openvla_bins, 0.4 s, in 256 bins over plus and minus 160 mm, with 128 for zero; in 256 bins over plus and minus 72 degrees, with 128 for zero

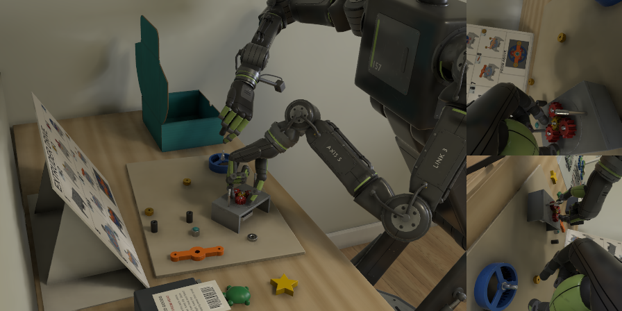R -20 -53 1410, -57 77 29, 20 48 -86, 16, tips 15 25 125, 15 69 126, 6 44 74, -10 40 66, -21 39 59. L 19 88 1211, -18 98 7, 93 20 -30, 16, tips 15 -25 125, 15 -69 126, 7 -44 69, -10 -41 61, -22 -40 55. Base. Camera 1529, 5 -88 -48

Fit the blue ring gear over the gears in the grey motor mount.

128 130 129 128 128 128 51 128 124 128 129 133 128 128 128 128 128 128 128 128 128 128 128 126 127 128 128 128 44 128 128 128 128 128 128 127 128 129 128 128 129 128 128 129 128 128 128
